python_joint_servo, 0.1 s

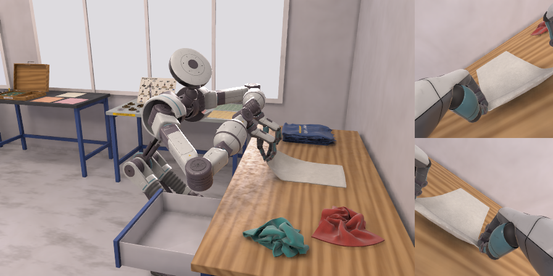R joints 100 41 -61 134 44 -98 67, 629 -49 924, 7 1 -100, 99 16 7, 0, tips 20 51 153, 31 60 154, 6 64 154. L joints 128 63 -93 141 50 -87 89, 600 194 916, 7 1 -100, -98 -16 -7, 0, tips 19 -53 151, 26 -65 153, 4 -68 154. Torso joints 318. Base. Camera 1023 -1729 1587, -38 87 -31, 92 40 0
right.servo_j([1.741, 0.714, -1.067, 2.336, 0.766, -1.719, 1.176])
right.gripper.move(0.000)
right.move_thumb(0.020, 0.051, 0.153)
right.move_index(0.031, 0.060, 0.154)
right.move_middle(0.006, 0.064, 0.154)
left.servo_j([2.236, 1.096, -1.627, 2.465, 0.873, -1.520, 1.555])
left.gripper.move(0.000)
left.move_thumb(0.019, -0.053, 0.151)
left.move_index(0.026, -0.065, 0.153)
left.move_middle(0.004, -0.068, 0.154)
torso.move(0.318)
base.move(0.000, 0.000, 0.000)

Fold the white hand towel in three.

right.servo_j([1.722, 0.718, -1.069, 2.353, 0.790, -1.740, 1.188])
right.move_thumb(0.026, 0.084, 0.137)
right.move_index(0.028, 0.039, 0.144)
right.move_middle(0.007, 0.053, 0.149)
left.servo_j([2.217, 1.098, -1.628, 2.483, 0.893, -1.529, 1.568])
left.move_thumb(0.025, -0.081, 0.138)
left.move_index(0.029, -0.047, 0.145)
left.move_middle(0.006, -0.057, 0.149)
